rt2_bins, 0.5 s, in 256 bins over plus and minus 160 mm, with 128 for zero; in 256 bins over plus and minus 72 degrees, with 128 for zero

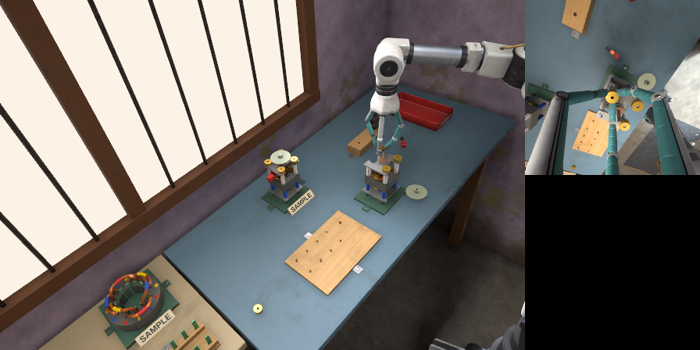R 584 -248 179, -2 4 -100, -100 9 2, 19, tips 0 -16 198, 13 8 199, -14 8 199. Base. Camera 81 603 1004, 59 -43 -68, -69 -71 -15

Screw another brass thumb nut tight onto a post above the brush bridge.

0 128 128 124 128 128 76 249 128 128 128 128 128 128 128 128 128 128 128 128
